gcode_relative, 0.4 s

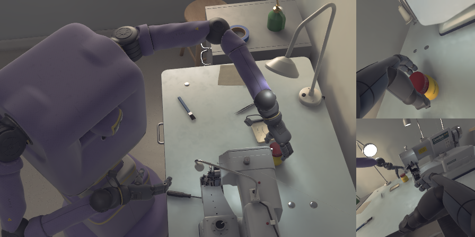R 384 30 871, -24 89 -39, 96 26 0, 83, tips 17 -11 104, 26 92 106, 7 92 106. L 627 400 834, -2 1 -100, -98 17 2, 71, tips 17 3 105, 26 -83 107, 7 -83 107. Camera 970 -366 2111, -44 41 -80, 74 66 -8

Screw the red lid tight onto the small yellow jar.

T2 G91 G1 X-5.7 Y-3.1 Z33.6 A-0.3 B-0.7 C0.5 S82.6
T2 M100 (thumb) -0.1 6.0 -1.0
T2 M100 (index) 0.0 -5.9 0.1
T2 M100 (middle) 0.0 -6.0 -0.1
